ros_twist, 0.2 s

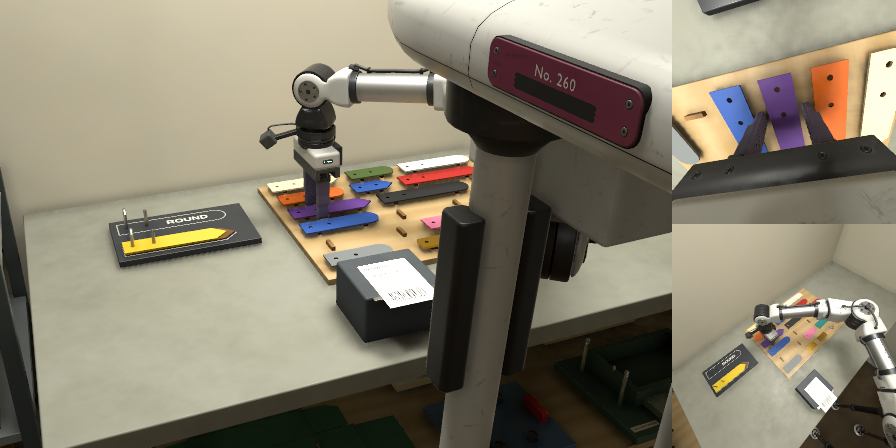R 800 38 32, 0 0 -100, 100 -1 0, 50. Base. Camera -343 493 620, 82 -35 -45, -39 -92 1

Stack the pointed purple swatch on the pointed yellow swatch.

twist: {linear: {x: 0.000, y: 0.000, z: -0.002}, angular: {x: 0.00, y: 0.00, z: 0.00}}
gripper: {position: 0.030}
cmd_vel: {linear: {x: 0.000, y: 0.000}, angular: {z: 0.00}}
